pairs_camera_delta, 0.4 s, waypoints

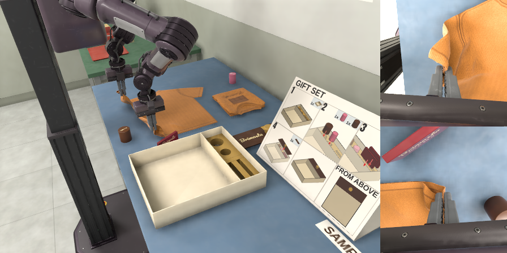R -148 2 1232, 10 83 54, -92 28 -27, 3. L -307 -154 1409, 5 85 53, 92 -24 29, 3. Base. Camera 706, -9 -84 -54

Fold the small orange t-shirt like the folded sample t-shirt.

R: position x=+9 y=-3 z=+3 rotation rx=-2.1 ry=-2.5 rz=+4.2 grip=-2 | L: position x=+26 y=-21 z=+5 rotation rx=-1.3 ry=-1.9 rz=+3.2 grip=+2 | base forward=+0 left=+1 turn_left=+0.0
